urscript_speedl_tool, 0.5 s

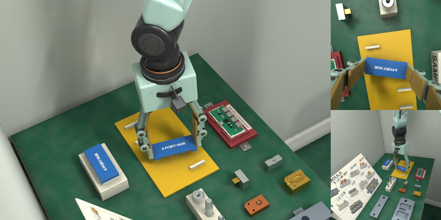R -61 942 770, 1 100 0, -97 1 -24, 103. Camera 996, -6 73 68, 100 8 0

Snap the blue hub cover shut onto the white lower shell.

speedl(in_tool([-0.011, -0.034, -0.036, 0.00, 0.01, -0.48]), a=5)
rq_move(120)
